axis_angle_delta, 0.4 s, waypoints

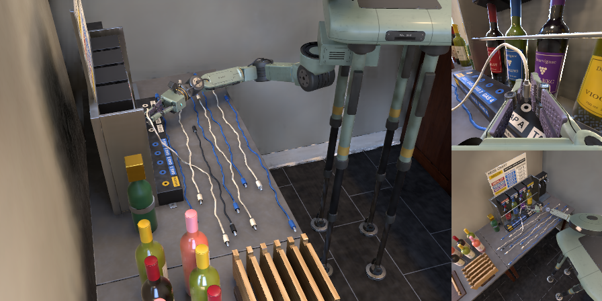R 840 169 897, 53 85 -6, 85 -53 2, 14. Base. Camera 381 1640 1924, 10 -78 -62, -99 -10 -3

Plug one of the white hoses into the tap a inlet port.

position: 0.0 0.0 -0.4; rotation: -0.54 0.06 0.84 0.9; gripper: 0.0
base: 0.0 0.0 0.0
